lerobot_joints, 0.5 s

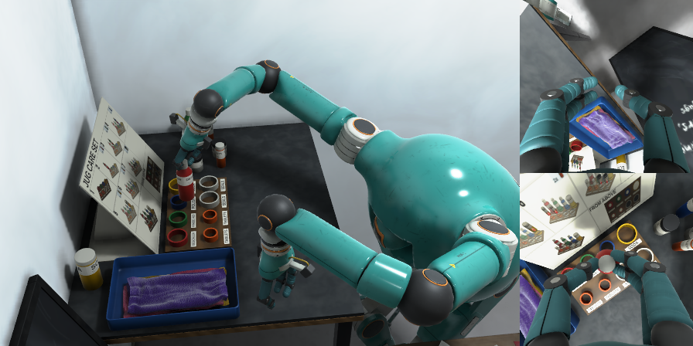R joints 134 98 -81 106 -96 102 -1, 527 -439 183, 24 -35 -90, -83 -56 0, 15, tips 0 -17 145, 12 14 146, -12 16 146. L joints 140 55 -80 91 -69 97 96, 523 77 164, 1 0 -100, 88 48 0, 24, tips 0 21 145, 12 -20 146, -12 -21 146. Torso joints 304. Base. Camera 900 773 1110, -35 -71 -61, -89 46 -3
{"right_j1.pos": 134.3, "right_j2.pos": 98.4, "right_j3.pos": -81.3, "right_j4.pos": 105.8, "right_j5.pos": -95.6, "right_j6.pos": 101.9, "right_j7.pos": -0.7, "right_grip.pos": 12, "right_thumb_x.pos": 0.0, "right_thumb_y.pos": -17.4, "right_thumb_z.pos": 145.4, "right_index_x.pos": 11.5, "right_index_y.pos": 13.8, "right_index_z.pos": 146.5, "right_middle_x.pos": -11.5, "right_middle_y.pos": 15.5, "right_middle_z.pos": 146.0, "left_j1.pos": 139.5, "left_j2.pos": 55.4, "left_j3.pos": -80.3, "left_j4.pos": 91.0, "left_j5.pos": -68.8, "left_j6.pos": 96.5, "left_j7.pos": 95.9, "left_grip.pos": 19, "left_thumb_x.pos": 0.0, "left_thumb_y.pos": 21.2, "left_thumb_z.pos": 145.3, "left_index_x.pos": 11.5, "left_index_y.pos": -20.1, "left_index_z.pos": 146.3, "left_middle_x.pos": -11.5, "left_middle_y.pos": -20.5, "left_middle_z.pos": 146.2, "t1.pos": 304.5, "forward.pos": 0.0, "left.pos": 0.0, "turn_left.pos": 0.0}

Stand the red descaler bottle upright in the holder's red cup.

{"right_j1.pos": 137.3, "right_j2.pos": 87.6, "right_j3.pos": -83.9, "right_j4.pos": 106.2, "right_j5.pos": -93.3, "right_j6.pos": 103.1, "right_j7.pos": 10.8, "right_grip.pos": 0, "right_thumb_x.pos": 0.0, "right_thumb_y.pos": -5.5, "right_thumb_z.pos": 141.1, "right_index_x.pos": 11.5, "right_index_y.pos": 3.9, "right_index_z.pos": 142.6, "right_middle_x.pos": -11.5, "right_middle_y.pos": 7.6, "right_middle_z.pos": 143.1, "left_j1.pos": 139.6, "left_j2.pos": 55.4, "left_j3.pos": -80.3, "left_j4.pos": 91.0, "left_j5.pos": -68.8, "left_j6.pos": 96.5, "left_j7.pos": 95.9, "left_grip.pos": 20, "left_thumb_x.pos": 0.0, "left_thumb_y.pos": 21.8, "left_thumb_z.pos": 145.6, "left_index_x.pos": 11.5, "left_index_y.pos": -20.2, "left_index_z.pos": 146.3, "left_middle_x.pos": -11.5, "left_middle_y.pos": -21.4, "left_middle_z.pos": 146.9, "t1.pos": 304.1, "forward.pos": -0.1, "left.pos": 0.0, "turn_left.pos": 0.0}
